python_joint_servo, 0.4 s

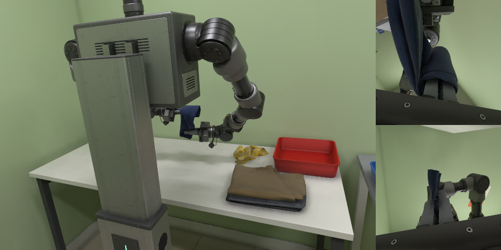R joints 46 13 -86 50 -23 63 5, 471 46 195, -23 97 5, -90 -19 -39, 4. L joints 10 10 -7 102 -70 1 166, 457 16 311, 22 -97 -6, 78 14 60, 4. Torso joints 931. Base. Camera -715 -499 636, 87 39 -30, 39 -92 -8
right.servo_j([0.803, 0.229, -1.507, 0.875, -0.398, 1.099, 0.086])
right.gripper.move(0.004)
left.servo_j([0.182, 0.183, -0.124, 1.773, -1.229, 0.018, 2.899])
left.gripper.move(0.004)
torso.move(0.931)
base.move(0.000, 0.000, 0.000)

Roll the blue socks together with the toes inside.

right.servo_j([0.860, 0.205, -1.560, 0.809, -0.282, 1.160, -0.079])
right.gripper.move(0.000)
left.servo_j([0.180, 0.184, -0.128, 1.775, -1.220, 0.017, 2.848])
left.gripper.move(0.000)
